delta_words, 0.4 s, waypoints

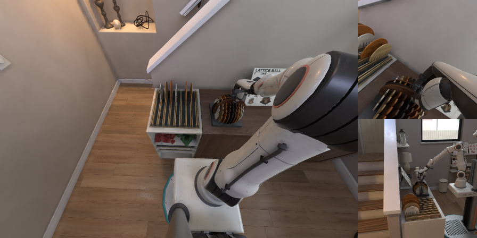R 371 593 541, 1 100 7, 4 -7 100, 0, tips 21 55 176, 33 76 178, 8 77 178, -15 60 80, -31 59 73. Base. Camera 811, 0 84 54, 100 0 0

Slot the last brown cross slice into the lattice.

R left 1 down 5 tipaway 0t501509497i499493498m500496498r500500500l501500500 B500500500
